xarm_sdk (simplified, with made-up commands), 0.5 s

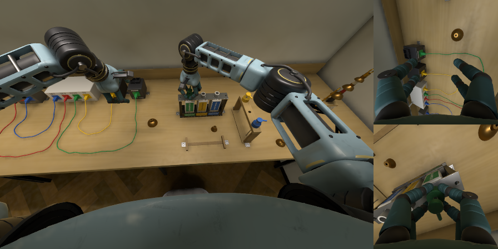R 572 -52 152, 0 0 -100, 46 89 0, 7, tips 19 -11 130, 19 12 129, -19 12 130, -19 -12 130. L 513 222 250, 43 -1 -90, -90 1 -43, 66, tips 19 41 131, 19 -42 131, -19 -42 131, -19 41 131. Base. Camera 123 -4 598, 53 -4 -85, -7 -100 0
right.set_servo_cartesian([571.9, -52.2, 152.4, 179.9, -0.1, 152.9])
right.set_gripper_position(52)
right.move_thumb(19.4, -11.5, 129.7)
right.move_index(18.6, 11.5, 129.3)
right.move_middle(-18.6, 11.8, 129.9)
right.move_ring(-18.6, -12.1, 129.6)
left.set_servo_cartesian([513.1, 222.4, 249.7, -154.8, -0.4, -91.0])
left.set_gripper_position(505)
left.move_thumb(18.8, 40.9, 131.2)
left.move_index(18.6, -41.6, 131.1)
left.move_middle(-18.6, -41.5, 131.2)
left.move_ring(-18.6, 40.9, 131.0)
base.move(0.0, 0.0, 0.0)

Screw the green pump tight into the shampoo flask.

right.set_servo_cartesian([571.4, -52.0, 152.7, 180.0, 0.0, 151.6])
right.set_gripper_position(55)
right.move_thumb(19.1, -12.9, 129.9)
right.move_index(18.6, 12.7, 129.8)
right.move_middle(-18.6, 12.5, 130.0)
right.move_ring(-18.6, -13.5, 129.8)
left.set_servo_cartesian([513.0, 222.5, 249.8, -154.8, -0.4, -91.0])
left.set_gripper_position(501)
left.move_thumb(18.8, 41.7, 131.5)
left.move_middle(-18.6, -41.1, 131.2)
left.move_ring(-18.6, 41.0, 131.1)
base.move(0.2, -0.2, 0.0)
